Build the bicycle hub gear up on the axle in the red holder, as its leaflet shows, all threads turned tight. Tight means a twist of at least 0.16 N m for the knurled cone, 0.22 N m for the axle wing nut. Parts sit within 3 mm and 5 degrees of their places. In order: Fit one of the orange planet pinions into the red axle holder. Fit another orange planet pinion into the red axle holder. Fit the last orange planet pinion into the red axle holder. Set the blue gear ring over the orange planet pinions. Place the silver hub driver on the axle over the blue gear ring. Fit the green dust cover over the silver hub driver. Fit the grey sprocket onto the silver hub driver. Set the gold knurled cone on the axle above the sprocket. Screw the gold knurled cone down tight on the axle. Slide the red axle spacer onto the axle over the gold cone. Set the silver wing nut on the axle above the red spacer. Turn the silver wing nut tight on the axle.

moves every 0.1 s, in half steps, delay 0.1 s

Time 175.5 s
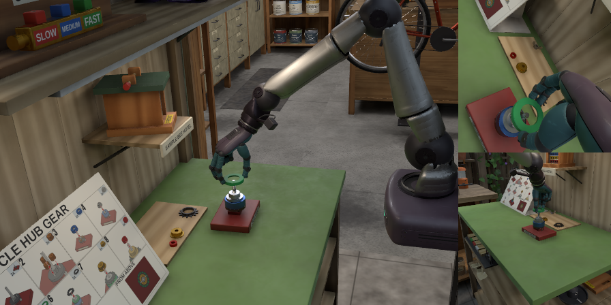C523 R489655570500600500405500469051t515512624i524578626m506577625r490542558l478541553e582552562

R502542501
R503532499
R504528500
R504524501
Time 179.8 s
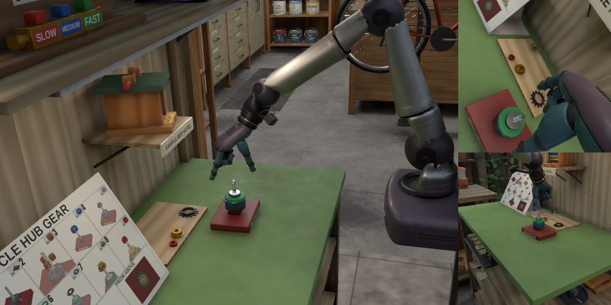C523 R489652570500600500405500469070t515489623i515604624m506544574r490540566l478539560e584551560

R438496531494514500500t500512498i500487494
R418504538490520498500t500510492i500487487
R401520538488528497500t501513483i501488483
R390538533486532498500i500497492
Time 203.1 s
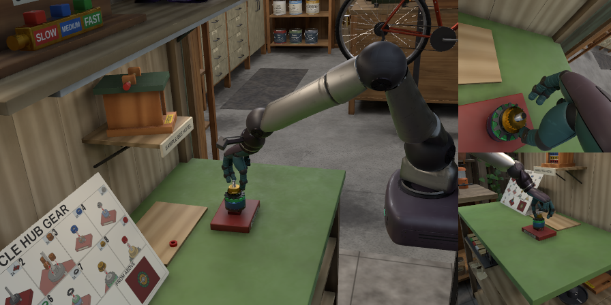C523 R491663576499600500449500586045t516517624i524577625m506577625r490540566l478539560e570567507

R480498470
R471500469t504502500
R461500484t507502500
R458498496t509505500
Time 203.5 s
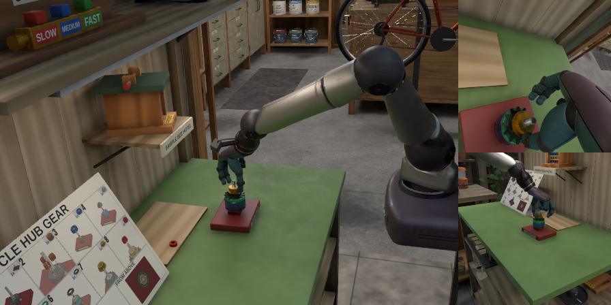C523 R487663573500600500448500586051t509512624i524577625m506577625r490540566l478539560e568569506

R472498489t508508500
R500498474t505510500
R547498491t502507500
R579498523t498501500
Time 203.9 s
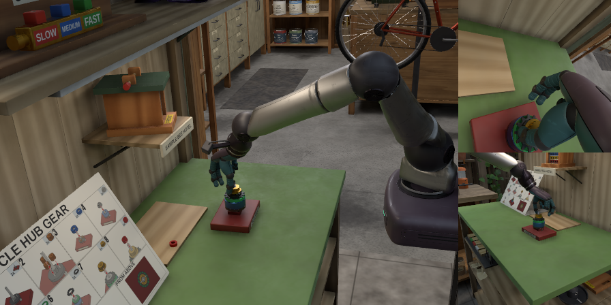C523 R483663570500600500448500586044t518518624i524577625m506577625r490540566l478539560e566571505

R559498552t497498500
R514500551t496497500
R485500520
R481500488
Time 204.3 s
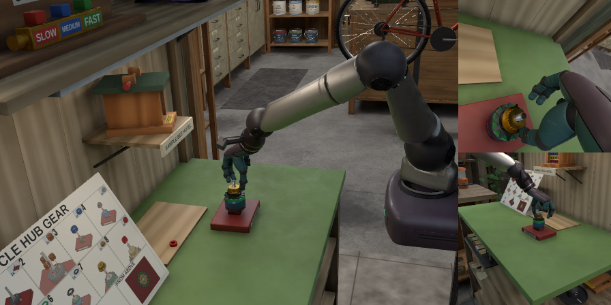C523 R491663576500600500449500586046t515516624i524577625m506577625r490540566l478539560e570567508

R480498470
R471498469t504502500
R461498484t507502500
R458498496t509505500
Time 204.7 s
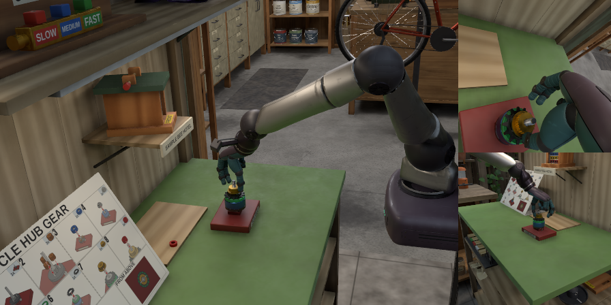C523 R488663573500600500448500586050t509513624i524577625m506577625r490540566l478539560e568569506

R473498487t509508500
R500498474t506511500
R547498491t502507500
R579498523t498500500
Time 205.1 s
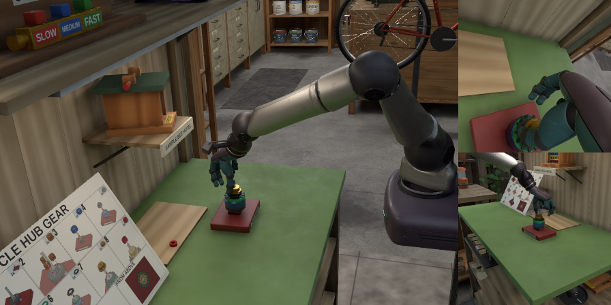C523 R483663570500600500448500586044t519518624i524577625m506577625r490540566l478539560e566571505

R557500551t496497500
R514500551
R485500520
R483500489
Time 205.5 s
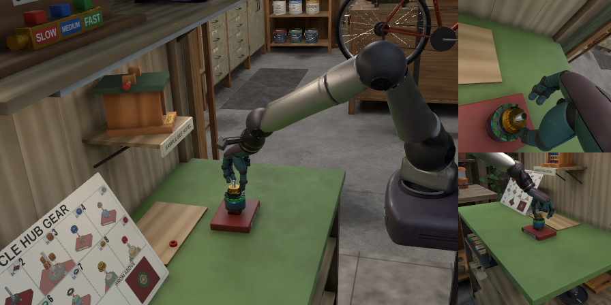C523 R491663576500600500449500586046t515516624i524577625m506577625r490540566l478539560e570567508

R480498470
R471498469t504502500
R459498484t507502500
R458498496t509505500
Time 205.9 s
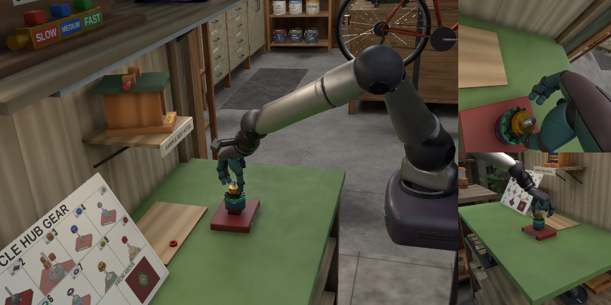C523 R487663573500600500448500586051t509511624i524577625m506577625r490540566l478539560e568569507

R472498489t509508500
R500498474t505510500
R547498491t501507500
R579498523t498501500
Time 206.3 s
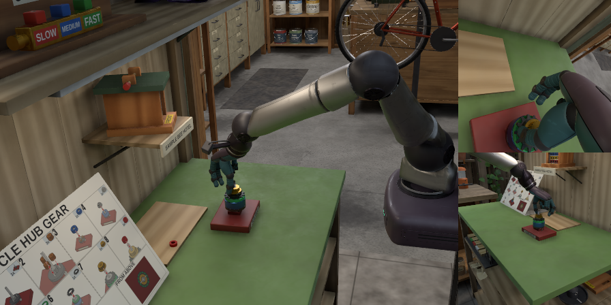C523 R483663570500600500448500586044t519518624i524577625m506577625r490540566l478539560e566571506

R559500552t496498500
R514500551t496497500
R485500520
R482500486
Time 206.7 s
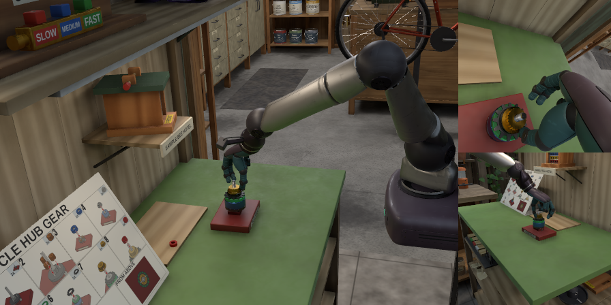C523 R491663576500600500449500586046t515516624i524577625m506577625r490540566l478539560e570567508

R480498468
R471498469t504502500
R459498484t507502501
R458498498t508505501
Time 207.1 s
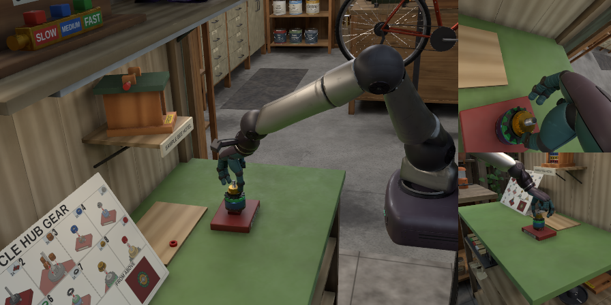C523 R487663572500600500448500586050t509512624i524577625m506577625r490540566l478539560e568568507

R472498489t508508500
R500500474t505510500
R547498491t502507499
R582498520t498501500
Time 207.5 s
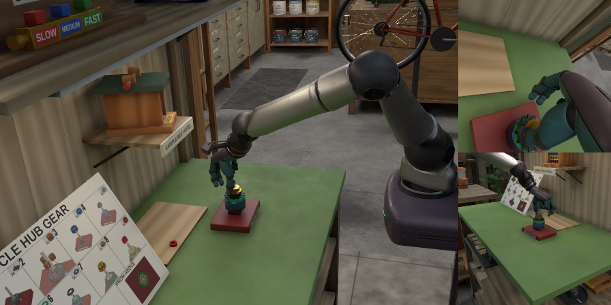C523 R483663570500600500448500586044t518518625i524577625m506577625r490540566l478539560e566571506

R576498537t497498500
R547500528t496497500
hold
R506500502
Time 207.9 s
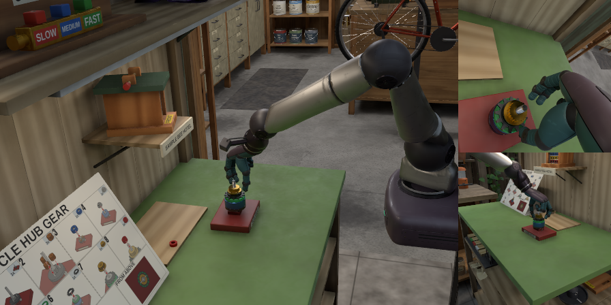C523 R494663574499600500449500586045t516517624i524577625m506577625r490540566l478539560e572566507

hold
hold
R485498516
R470498527
R469498513
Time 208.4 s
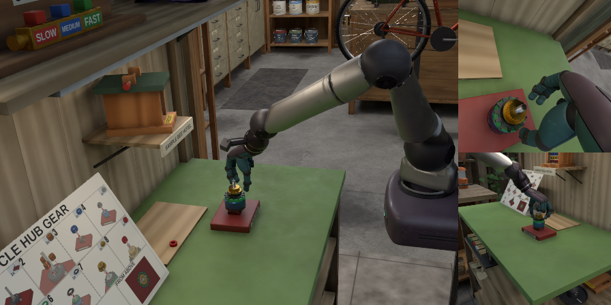C523 R493663574500600500448500586046t515516624i524577625m506577625r490540566l478539560e572566507

R479500487
R480498468
R471498469t505502500
R461498484
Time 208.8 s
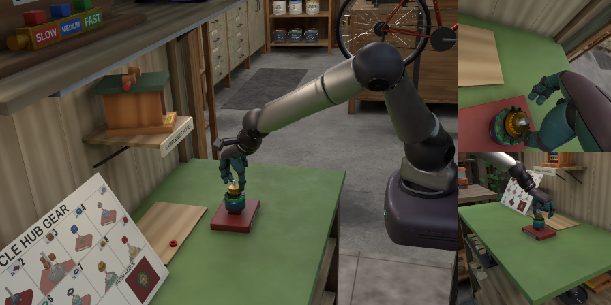C523 R489663575500600500448500586047t510515624i524577625m506577625r490540566l478539560e569568508

R458498498t509505500
R472498489
R499498476t505510500
R547498491
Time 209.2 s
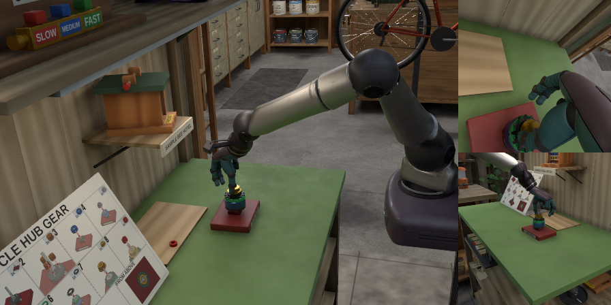C523 R483663572500600500448500586050t516512624i524577625m506577625r490540566l478539560e565570507

R579498523t498501500
R559498552t497498500
R516500552t496498500
R485500520
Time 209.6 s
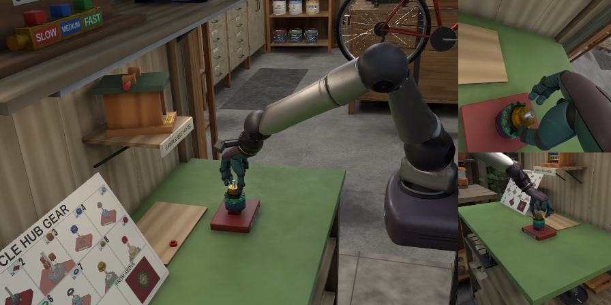C523 R491663573499600500448500586044t517518624i524577625m506577625r490540566l478539560e571567507

R482500486t499499500
R480498468
R471498469t505501500
R460498486
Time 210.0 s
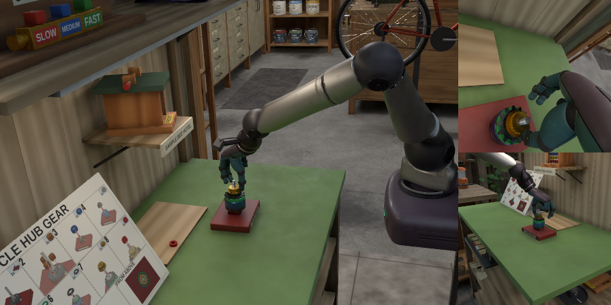C523 R489663574500600500448500586047t510515624i524577625m506577625r490540566l478539560e569568508

R458498498t508504500
R472498489t508507500
R500498474t505510500
R547498491t502507500
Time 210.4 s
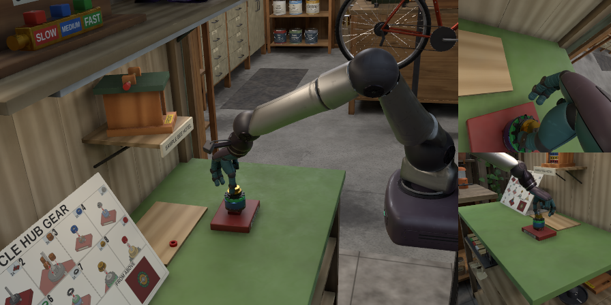C523 R483663572500600500448500586049t517513624i524577625m506577625r490540566l478539560e565570507

R579498523t498501500
R559498552t497498500
R514500551t496498500
R485500520
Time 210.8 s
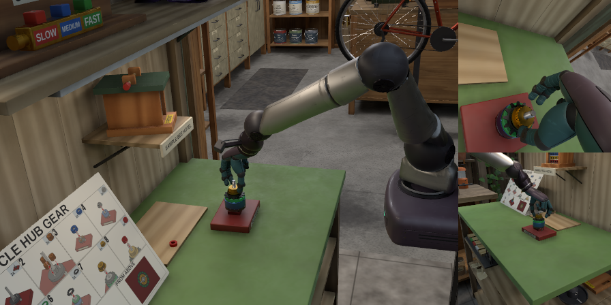C523 R491663573499600500449500586045t517518624i524577625m506577625r490540566l478539560e571567507

R481500488
R482498471
R471498469t505501500
R459498484t507501501
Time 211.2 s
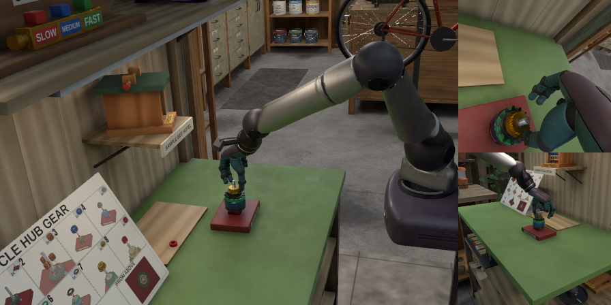C523 R489663575500600500448500586047t509515624i524577625m506577625r490540566l478539560e569567508

R457498495t509504501
R472498489t509508500e486520488
R500500474t506510500
R547498491t502507499
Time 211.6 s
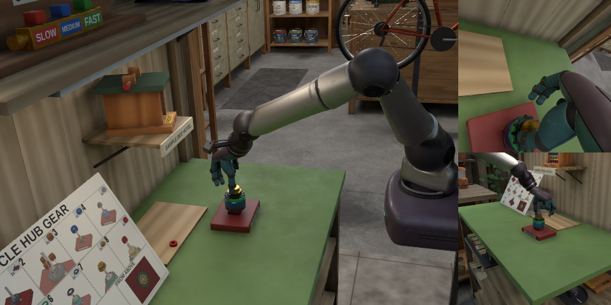C523 R483663572500600500448500586049t517514625i524577625m506577625r490540566l478539560e565570507

R579498523t498501500
R559498552t496498500
R516500552
R485500520
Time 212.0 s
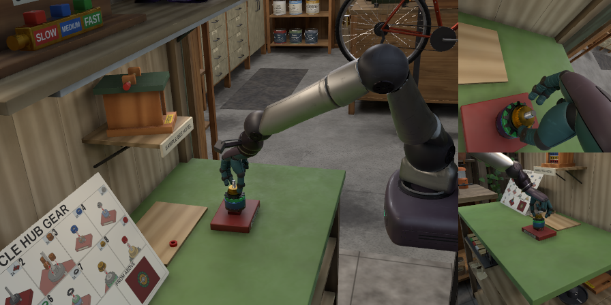C523 R491663573499600500449500586044t517518624i524577625m506577625r490540566l478539560e570567507

R482500486t499499500
R480498468
R471498469
R459498484t507502500
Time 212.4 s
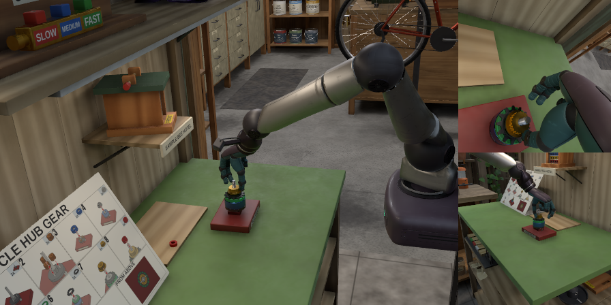C523 R489663575500600500448500586047t510515624i524577625m506577625r490540566l478539560e569568507

R458498498t508505500
R472498489t508508500
R500498474t505510500
R547498491t502507500
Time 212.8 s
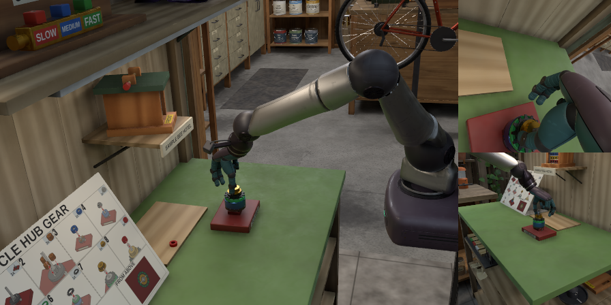C523 R483663572500600500448500586049t517514624i524577625m506577625r490540566l478539560e565571507

R579498523t499501500
R559498552t497498500
R514500551t496497500
R485500520
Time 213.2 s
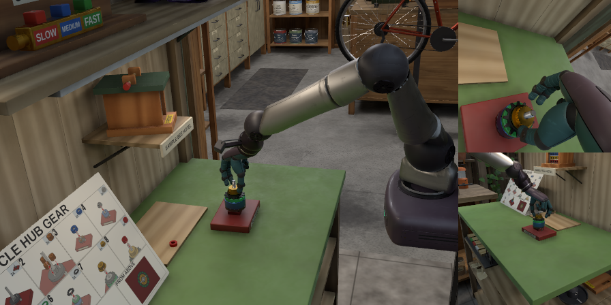C523 R491663573499600500448500586044t517518624i524577625m506577625r490540566l478539560e571567507

R482500486t499499500
R480498468
R471498469t504502500
R460498486t507502500
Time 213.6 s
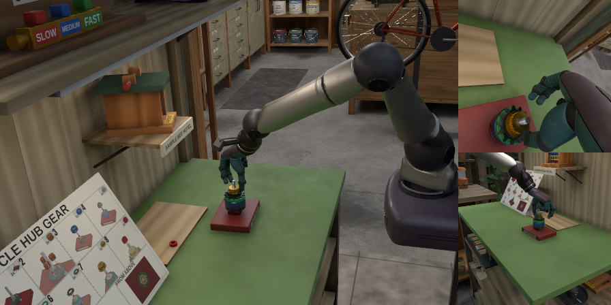C523 R489663575500600500448500586047t510515624i524577625m506577625r490540566l478539560e569568508

R458498498t508505500
R472498489t508507500
R500498474t505510500
R547498491t502507500
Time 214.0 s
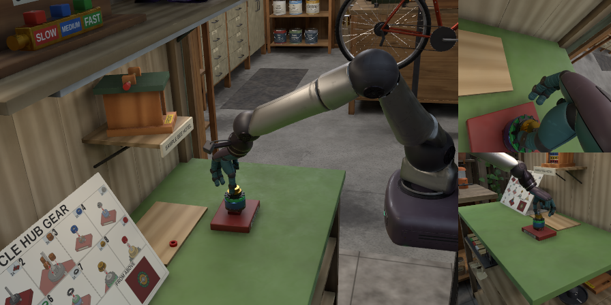C523 R483663572500600500448500586049t517514624i524577625m506577625r490540566l478539560e565571507

R582498522t498501500
R576498537t497498500
R546500525t496498500
R516500509t498498500
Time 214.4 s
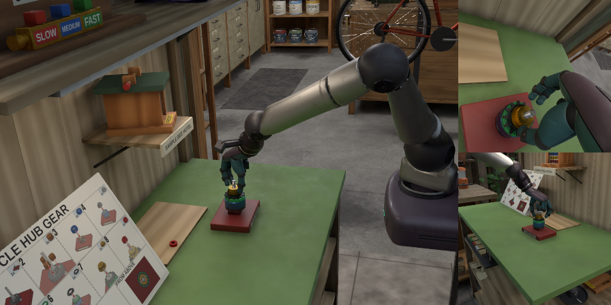C523 R492663573499600500449500586044t517518624i524577625m506577625r490540566l478539560e571567507

Rt499499500
hold
hold
R486498518
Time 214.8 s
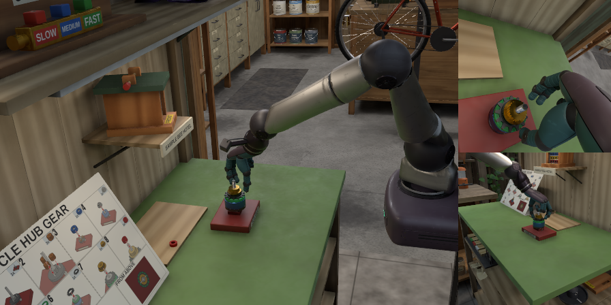C523 R494663574500600500448500586046t515517624i524577625m506577625r490540566l478539560e572566507

R470498527
R471500514
R479500487
R480498470
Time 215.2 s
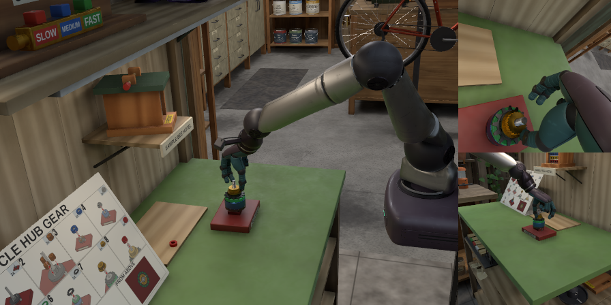C523 R490663577500600500449500586047t514515624i524577625m506577625r490540566l478539560e569567509

R470498468t504502500
R459498484t507502500
R458498496t509505500
R474498490t508508500
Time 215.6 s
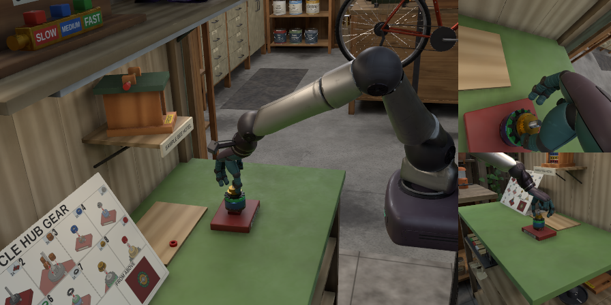C523 R485663572500600500448500586052t512510624i524577625m506577625r490540566l478539560e567569507

R500498474t505510500
R547498491t501506500
R579498523t498500500
R559498552t497498500
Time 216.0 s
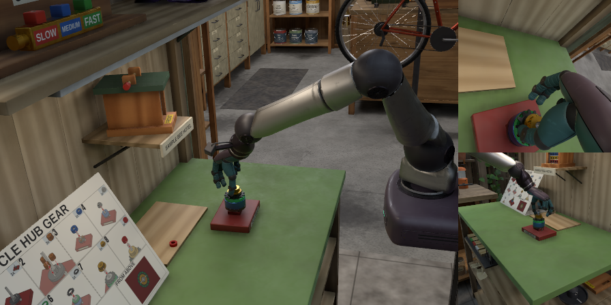C523 R484663569500600500448500586043t519519624i524577625m506577625r490540566l478539560e567570505

R514500551t496498500
R485500520
R483500489
R482498471
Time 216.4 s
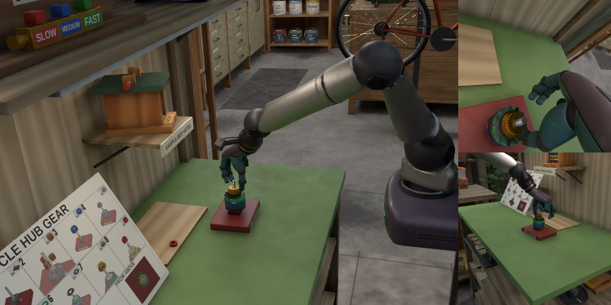C523 R490664576500600500448500586047t512515624i524577625m506577625r490540566l478539560e569567509

R471498469t505501500
R459498484t507501501
R457498495t509504501
R473498487t509508500
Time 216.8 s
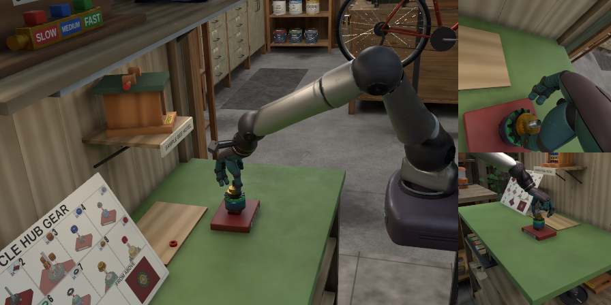C523 R485663572500600500448500586053t512509624i524577625m506577625r490540566l478539560e567569507

R500498474t506510500
R547498491t502507499
R578498525t498501500
R559500552t496498500
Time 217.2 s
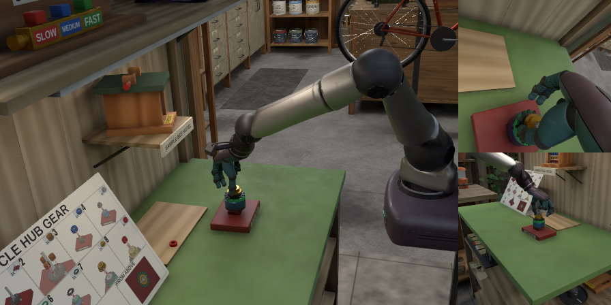C523 R486663570500600500448500586043t519519624i524577625m506577625r490540566l478539560e568570505

R514500551
R485500520
R481498488t499499500
R480498468
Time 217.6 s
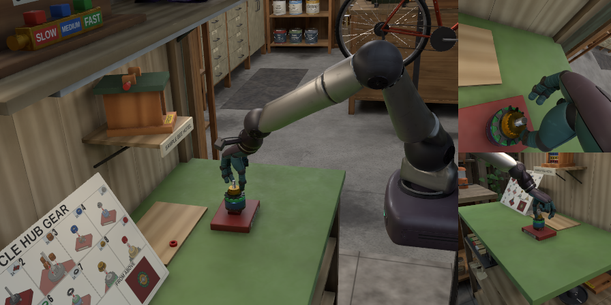C523 R490664577500600500449500586048t513515624i524577625m506577625r490540566l478539560e569567509

R471498469t504502500
R461498484t507502500
R458498498t509505500
R472498489t509508500
